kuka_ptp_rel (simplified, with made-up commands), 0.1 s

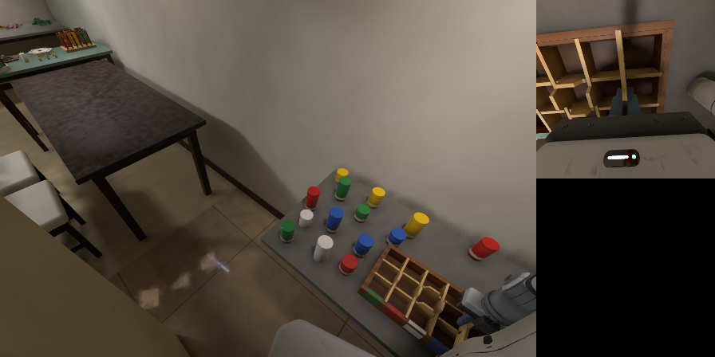R joints 37 33 131 1 16 -20, 370 -232 55, 1 0 -100, -31 -95 0, 5. Torso joints 539. Base. Camera -3 185 773, 64 30 -71, 42 -91 0

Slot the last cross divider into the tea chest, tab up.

GRIP(0.4)
